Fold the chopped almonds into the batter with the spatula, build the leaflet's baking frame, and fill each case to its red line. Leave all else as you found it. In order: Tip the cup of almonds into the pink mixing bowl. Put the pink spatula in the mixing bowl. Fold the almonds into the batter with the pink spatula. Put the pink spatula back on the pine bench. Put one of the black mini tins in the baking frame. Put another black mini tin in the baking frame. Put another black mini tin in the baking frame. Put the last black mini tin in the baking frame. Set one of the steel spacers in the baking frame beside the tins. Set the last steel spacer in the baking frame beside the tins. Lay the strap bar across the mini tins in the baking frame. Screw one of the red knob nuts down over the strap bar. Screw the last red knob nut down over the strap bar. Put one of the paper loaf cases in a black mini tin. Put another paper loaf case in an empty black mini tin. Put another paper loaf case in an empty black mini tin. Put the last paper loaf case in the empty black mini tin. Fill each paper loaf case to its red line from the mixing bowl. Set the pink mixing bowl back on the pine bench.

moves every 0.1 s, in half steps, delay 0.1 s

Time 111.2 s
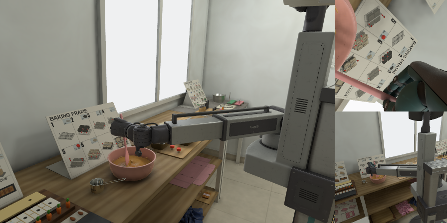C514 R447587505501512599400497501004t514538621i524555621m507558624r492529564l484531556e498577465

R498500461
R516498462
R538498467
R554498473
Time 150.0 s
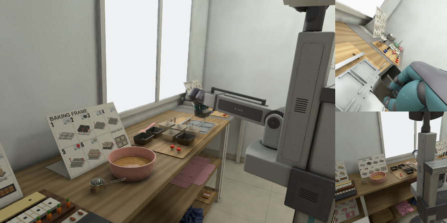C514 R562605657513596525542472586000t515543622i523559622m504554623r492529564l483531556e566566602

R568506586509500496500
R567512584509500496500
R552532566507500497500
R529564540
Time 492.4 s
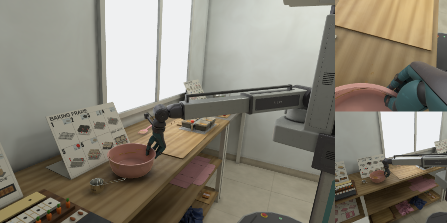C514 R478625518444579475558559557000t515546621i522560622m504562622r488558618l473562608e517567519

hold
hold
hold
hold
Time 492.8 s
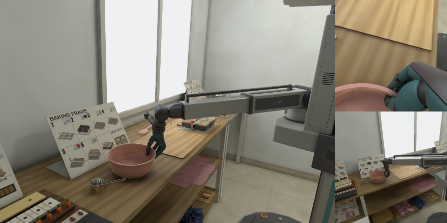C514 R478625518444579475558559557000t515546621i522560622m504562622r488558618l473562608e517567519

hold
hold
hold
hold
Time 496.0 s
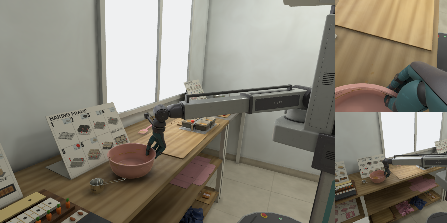C514 R478626518445579473556559557000t516546621i522560622m505562622r488558618l473562608e517568520

R498512505495490502500
R497510503497492503500
R499508503
R501504502498498501500
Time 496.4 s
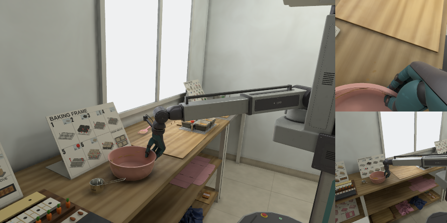C514 R478629518446578469552560560000t516546621i522560622m505562622r488558617l473562608e517570521

hold
hold
hold
R499500503500500500500t503524486i499485495m500494498r500499500
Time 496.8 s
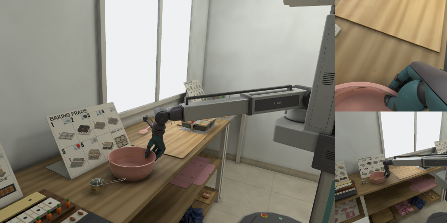C514 R478629518446578468552561560000t516546621i521560622m505561622r488557617l473562608e517571521

Rt501512494i499493498m500497499
Rt500499500i500501500m500501500r500501500
Rl500501500
Ri500501500m500501500
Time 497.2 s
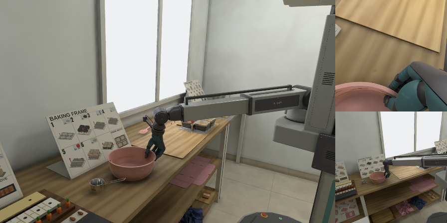C514 R478629518447578468552560561003t516544621i521561622m505562622r488558617l473562608e516571521

Rt500501499i500501500m500502500r500502500l500502500
Rt500500499i500502500m500503500r500503500l500503500
Rt500494499i500508500m500506500r500507501l500506500
Rt499483500i500513501m500509501r500511501l500509500
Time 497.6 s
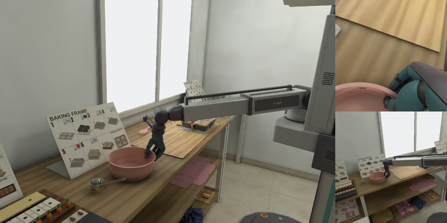C514 R478629518446578468552560560005t516543621i521562622m505564622r488560617l473564608e517571521

Rt499478501i500516501m499512501r500513502l500508500
Rt499481501i500515501m499512500r500514501l500509499
Rt500485501i500514500m499512500r500514501l500511498
Rt500488500i500513499m500512500r500513500l500511498
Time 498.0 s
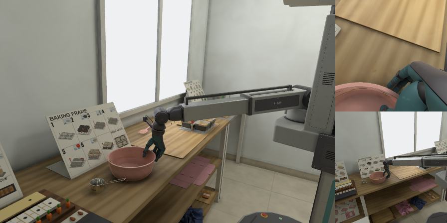C514 R478629518446578468552560560043t515521622i521581623m504578623r488576619l473575607e517571521

Rt500488500i500512498m500512500r500513500l500512497
Rt500491500i500508499l500507498
Ri500503500m500503500r500504500l500504499
Rr500499500
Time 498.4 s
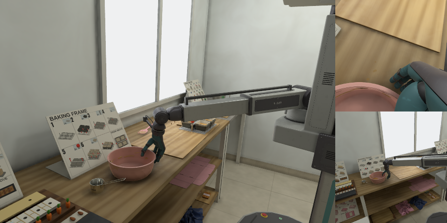C514 R478629518446578468552560560068t515509622i521594621m504590623r488590619l473588605e517571521

Ri500498500m500498500
Ri500497500m500498500
Ri500497501m500498500
hold
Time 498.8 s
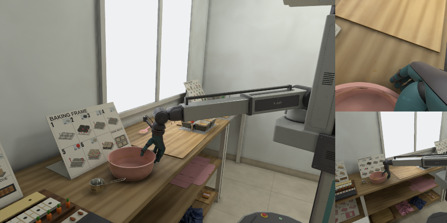C514 R478629518446578468552560560069t515507622i521592622m504589623r488589619l472589604e517571521

Ri500498501
Ri500497500
hold
Ri500498500
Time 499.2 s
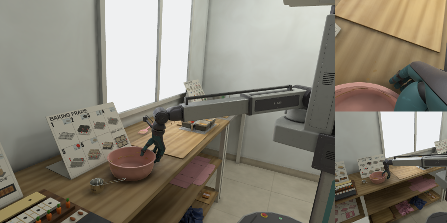C514 R478629518446578468552560560067t515507622i521589623m504589623r488589619l472589604e517571521

hold
hold
hold
hold
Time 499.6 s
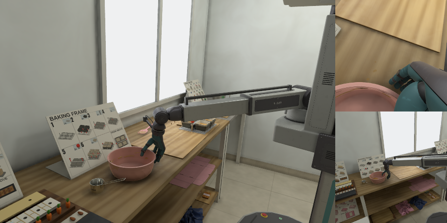C514 R478629518446578468552560560066t515507622i521588623m504589623r488589619l472589604e517571521

hold
hold
hold
hold
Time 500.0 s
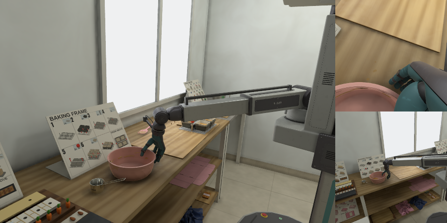C514 R478629518446578468552560560066t515507622i521588623m504589623r488589619l472589604e517571521

hold
hold
hold
hold
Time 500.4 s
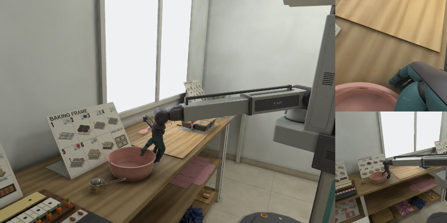C514 R478629518446578468552560560066t515507622i521588623m504589623r488589619l472589604e517571521

hold
hold
hold
R506484508
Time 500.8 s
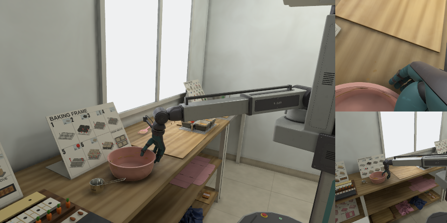C514 R478629518446578468552560560066t515507622i521588623m504589623r488589619l472589604e517571521

R513466514
R513442514
R509424509
R515412500
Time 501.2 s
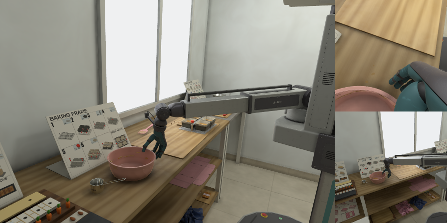C514 R479622520446578468552560560066t515507622i521588623m504589623r488589619l472589604e519565523

R528410489
R543414478
R553422471
R551436472
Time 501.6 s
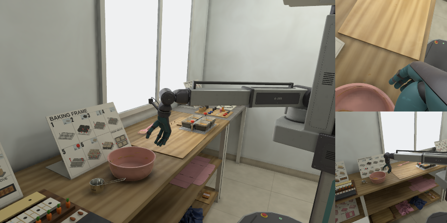C514 R485604518446578468552560560066t515507622i521588623m504589623r488589619l472589604e524548521

R541450479
R527466488
R515480493
R505490498
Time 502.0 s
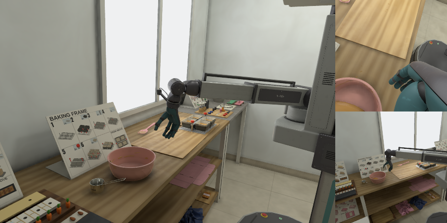C514 R495592512446578468552560560066t515507622i521588623m504589623r488589619l472589604e534538516

hold
hold
R500500504
hold
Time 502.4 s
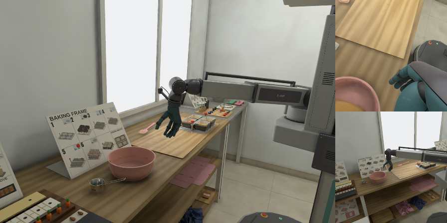C514 R495591512446578468552560560066t515507622i521588623m504589623r488589619l472589604e534538516

hold
R500500504
hold
hold
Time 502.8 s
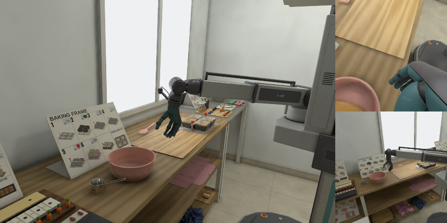C514 R495591512446578468552560560066t515507622i521588623m504589623r488589619l472589604e534538516

hold
hold
hold
hold
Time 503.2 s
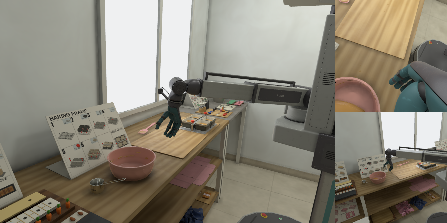C514 R495592512446578468552560560066t515507622i521588623m504589623r488589619l472589604e534538516

hold
hold
hold
hold
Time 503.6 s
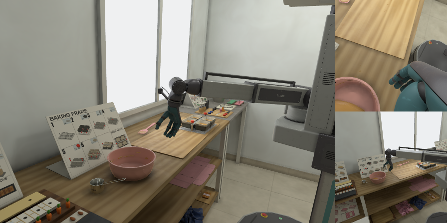C514 R495591512446578468552560560066t515507622i521588623m504589623r488589619l472589604e534538516

hold
hold
hold
hold
